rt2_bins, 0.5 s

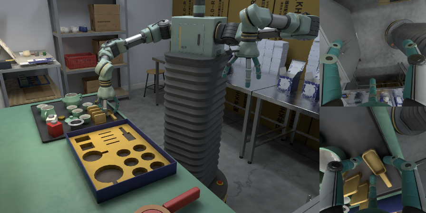R 546 -239 922, 0 0 -100, -12 99 0, 57, tips 0 -37 147, 32 18 147, -32 18 147. L 376 404 1180, 0 0 -100, 0 -100 0, 142, tips 0 82 147, 71 -41 147, -71 -41 147. Base. Camera 1376 706 1456, -75 -54 -38, -59 81 0

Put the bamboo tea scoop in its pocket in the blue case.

0 128 128 128 128 128 128 180 128 135 128 122 125 128 134 124 128 128 128 128 128 128 128 0 128 128 128 128 128 128 128 128 128 128 128 128
